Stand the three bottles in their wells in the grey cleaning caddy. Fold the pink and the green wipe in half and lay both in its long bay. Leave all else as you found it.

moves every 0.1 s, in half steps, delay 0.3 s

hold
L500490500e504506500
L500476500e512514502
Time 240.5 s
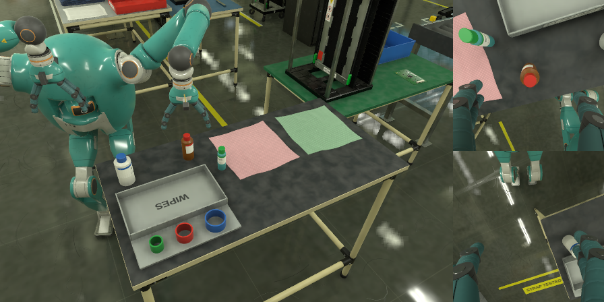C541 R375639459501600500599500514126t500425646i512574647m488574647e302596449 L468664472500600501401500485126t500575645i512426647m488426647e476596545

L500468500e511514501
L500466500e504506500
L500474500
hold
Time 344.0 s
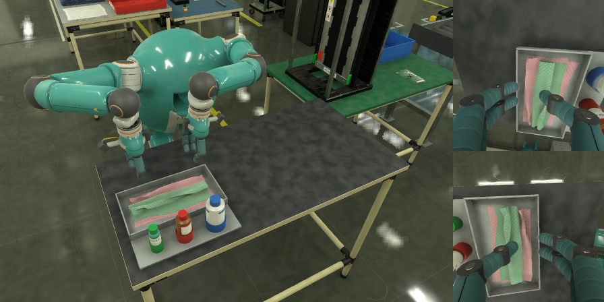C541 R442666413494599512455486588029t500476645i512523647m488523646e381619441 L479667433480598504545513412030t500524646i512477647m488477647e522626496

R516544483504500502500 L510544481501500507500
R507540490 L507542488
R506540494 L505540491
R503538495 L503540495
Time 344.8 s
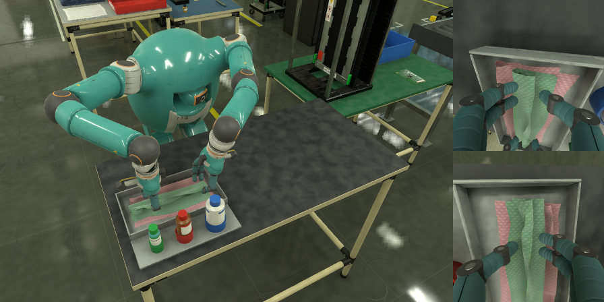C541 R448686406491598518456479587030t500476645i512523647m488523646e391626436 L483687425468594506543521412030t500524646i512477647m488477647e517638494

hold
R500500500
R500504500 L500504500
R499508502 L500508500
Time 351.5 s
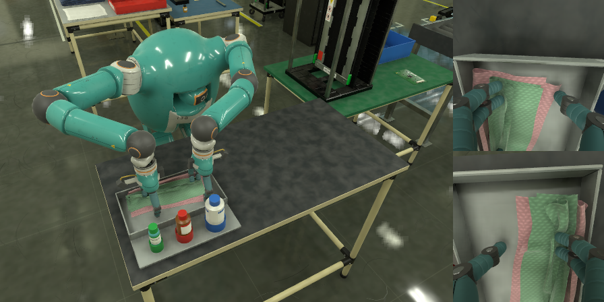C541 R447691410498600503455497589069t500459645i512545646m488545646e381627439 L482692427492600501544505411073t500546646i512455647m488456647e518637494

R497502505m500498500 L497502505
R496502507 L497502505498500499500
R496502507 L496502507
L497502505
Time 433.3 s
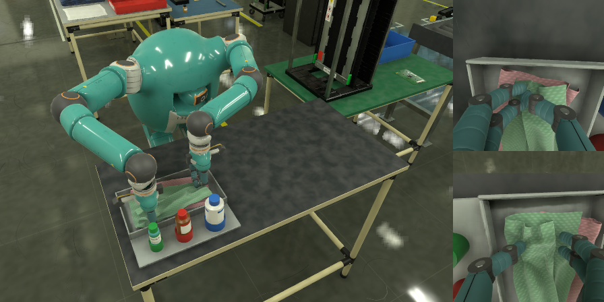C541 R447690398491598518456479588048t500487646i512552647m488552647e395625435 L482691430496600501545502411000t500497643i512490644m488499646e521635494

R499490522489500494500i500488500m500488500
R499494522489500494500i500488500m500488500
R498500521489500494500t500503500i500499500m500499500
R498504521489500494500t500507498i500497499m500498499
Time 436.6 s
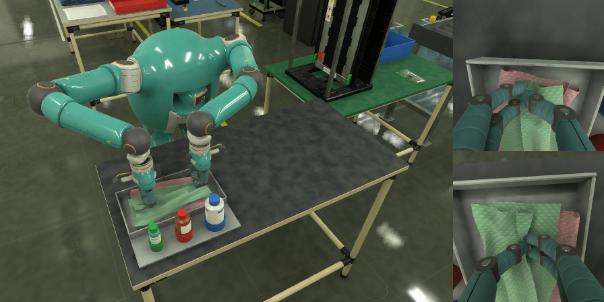C541 R445690410500600501455499589000t500492647i512505648m488505648e379622441 L482691430496600501545502411000t500497643i512490644m488499646e521635494

Rt500526485i500478489m500481490
Ri500479489m500482490
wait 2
R498496504505500503500 L499500502
R495490509509500505500
R493488512509500505500 L499500502
R494490515509500505500 L499500502
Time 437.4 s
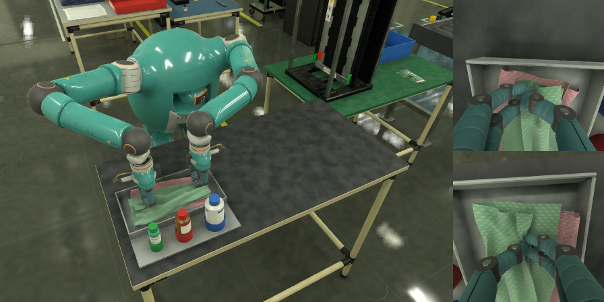C541 R445690410499600501455499589000t500494646i512503648m488504647e379622441 L482691430496600501545502411000t500497643i512490644m488499646e521635494

R492494519506500506500 L499500502
R491498520504500505500 L499500502
R491502518505500503500 L498500504
R493504514
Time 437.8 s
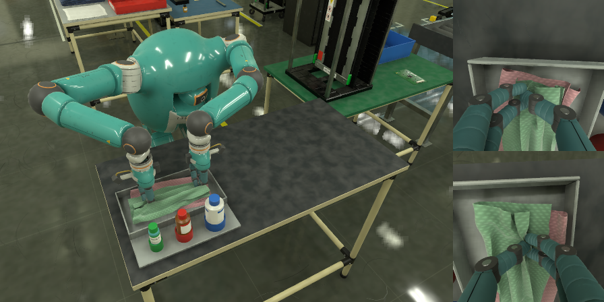C541 R444688413496600508456491589000t500494646i512503648m488504646e380621441 L481691430496600501545502411000t500497643i512490644m488499646e521635494

R494508511502500501500
R496510507 L499500502
R498508504
hold
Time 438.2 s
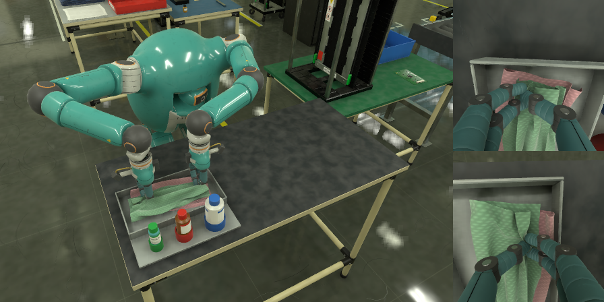C541 R442689417494599511456488589000t500494646i512503648m488504646e378622442 L481691431496600501545502411000t500497643i512490644m488499646e522635494

hold
hold
R501500498t500522487i500482490m500485492 Lt500493496i500503499m500509495
R502500496t500509494i500495495m500496496 Lt500504500i500499500m500499498
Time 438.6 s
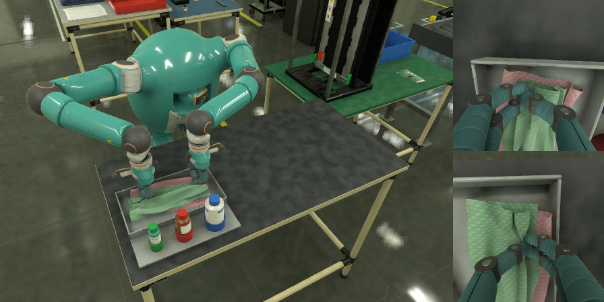C541 R442690418494599511456488589000t500494646i512503648m488504646e378622442 L481691431496600501545502411000t500497643i512490644m488499646e522635494

R503500495t500494498i500509498m500509499 Lt500515502i500495502m500488500
R503500495t500488500i500513500m500513501 Lt500520502i500493502m500488500
R503498495498500499500t500486501i500514501m500514502 L501500498t500517503m500486501
R503498495t500491501i500509501m500509501 L501498498t500512502
R504496493496500498500t500497500i500503500m500503500 L501496498t500505501
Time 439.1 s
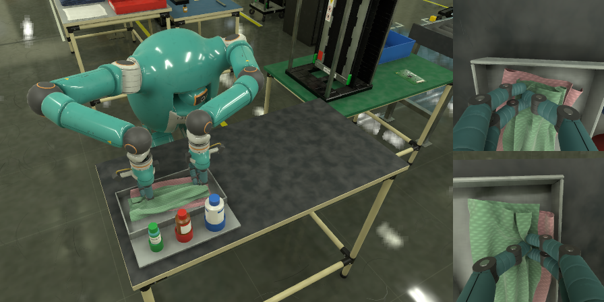C541 R442690417494599511456487589002t500490644i512509646m488510646e379622441 L481691431496600501545502411000t500506644i512486646m488492645e522635494

R504494493495500497500 L501494498
R504488493494500494500 L502488496
R504484493494500494500 L501484494
R506484489493500496500e497486505 L504484493
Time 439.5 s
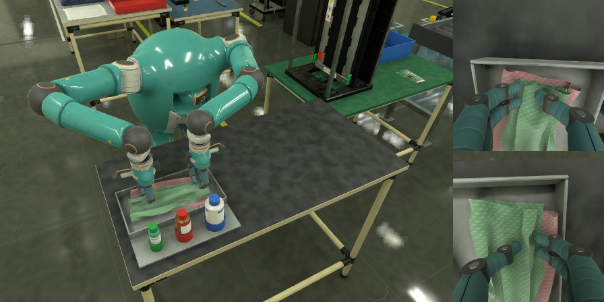C541 R443689415495600508456490589019t500481645i512517647m488518647e379622441 L481690430496600501545502411017t500518645i512483646m488483646e521635494

R507484488493500496500e501490503 L505486491
R508488489493500496500e499496502 L505488491
R506494489493500496500 L504492493
L503494495
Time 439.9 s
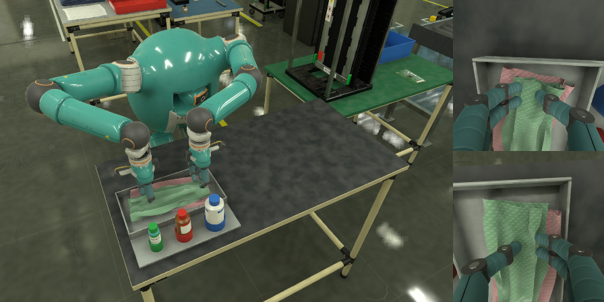C541 R444686413499600503455496589019t500481645i512517647m488518647e378620442 L482687429496600501545502411018t500518646i512483646m488483646e519633494

R501498498
R500498500 L500500500
hold
R499502497 L501502498
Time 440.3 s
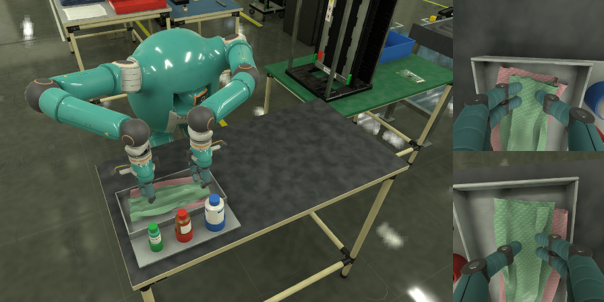C541 R445685412500600500455500589019t500481645i512517647m488518647e377620442 L483685428496600501545502411018t500518646i512483646m488483646e518633494

R495510493 L500510491496500495500
R491520486 L502518483492500489500
R491522486 L501520485494500490500
R493518492 L502516492496500495500
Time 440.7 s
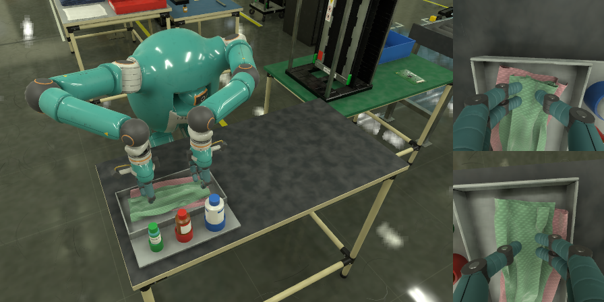C541 R444686411500600500455500589019t500481645i512517647m488518647e377620442 L483686427497600499545501411018t500518646i512483646m488483646e517633494

R496514495 L502514496
R499512497 L501512498
R499508497 L500510500
R500504496 L500504500
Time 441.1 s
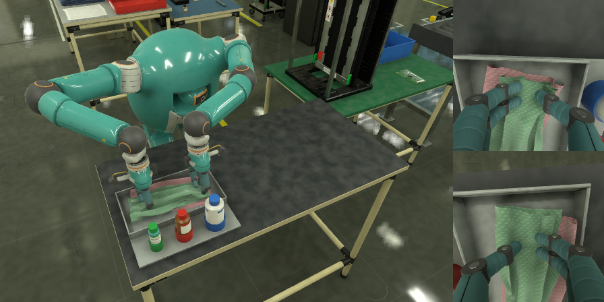C541 R443689409500600500455500589019t500481645i512517647m488518647e377621442 L483690425502600496545496411018t500518646i512483646m488483646e516634494

R503502495
R505500491
R506500489
R506500489
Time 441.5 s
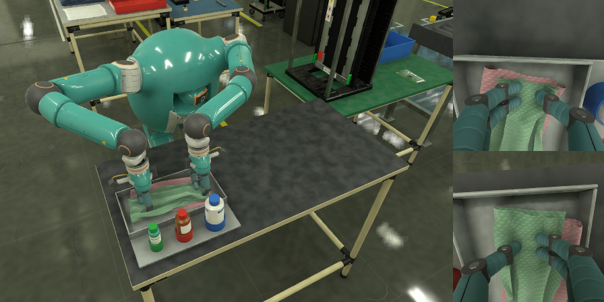C541 R443691408500600500455500589019t500481645i512517647m488518647e378622442 L483691425502600496545496411018t500518646i512483646m488483646e516635494

R505500491
R504500493
hold
hold
